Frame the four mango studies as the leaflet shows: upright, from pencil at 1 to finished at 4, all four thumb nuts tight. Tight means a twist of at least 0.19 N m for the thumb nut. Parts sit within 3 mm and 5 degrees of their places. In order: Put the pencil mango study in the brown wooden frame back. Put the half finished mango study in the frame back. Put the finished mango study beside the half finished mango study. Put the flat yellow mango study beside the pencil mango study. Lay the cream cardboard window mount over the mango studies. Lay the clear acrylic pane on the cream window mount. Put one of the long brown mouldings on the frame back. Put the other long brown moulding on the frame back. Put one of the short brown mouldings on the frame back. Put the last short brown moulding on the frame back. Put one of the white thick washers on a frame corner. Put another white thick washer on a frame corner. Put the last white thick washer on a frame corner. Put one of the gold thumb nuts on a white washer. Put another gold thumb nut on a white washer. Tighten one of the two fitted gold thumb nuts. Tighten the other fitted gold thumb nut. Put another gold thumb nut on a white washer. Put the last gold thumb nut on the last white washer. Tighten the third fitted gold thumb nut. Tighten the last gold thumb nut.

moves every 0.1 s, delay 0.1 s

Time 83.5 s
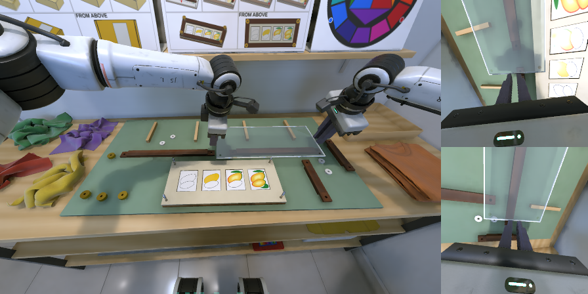C546 R591598349511595528495473596012e626534269 L494598347488595528499528404013e434519300 E500546

R465498474 L474498473
R465499474 L473498473
R464499474 L473499473
R464499473 L472499472
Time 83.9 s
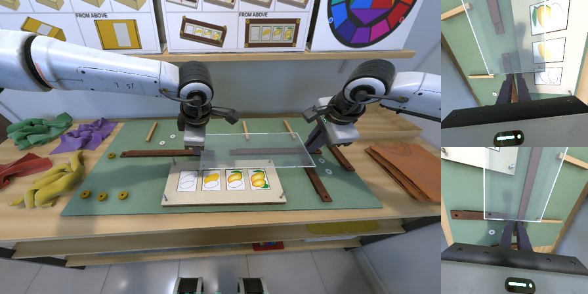C546 R578597338511595528495472596012e626533269 L481597336488595528499528404013e419516296 E500546

R464499473 L472499472
R465499473 L473499473
R468500476 L476500476
R471500479 L480500479
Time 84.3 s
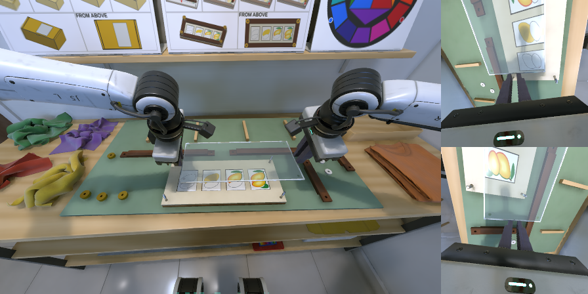C546 R564597327511595528495472596012e623532273 L467597324488595528499528404014e405516289 E500546

R475501482 L484501482e480499486
R479501485 L487501485e483499487
R484501489 L492500490
R488500493 L496500493
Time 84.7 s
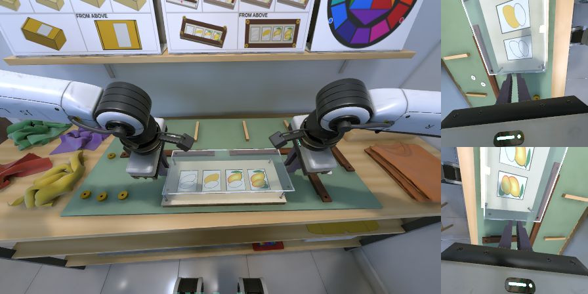C546 R555598319512595528495473596012e619531278 L458598317488595528499528404014e395516283 E500546

R491500497
hold
L504499500
hold
